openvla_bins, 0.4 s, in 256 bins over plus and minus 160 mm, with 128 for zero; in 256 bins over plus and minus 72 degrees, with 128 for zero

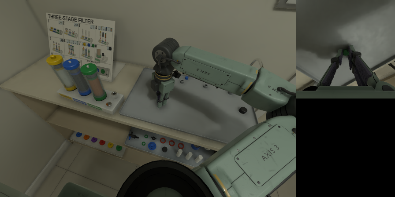R 57 12 590, 0 66 75, 52 65 -56, 16. Base. Head 18 49. Camera 1329, 0 -66 -75

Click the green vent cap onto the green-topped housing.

124 117 115 128 128 128 17 128 128 128 128 128
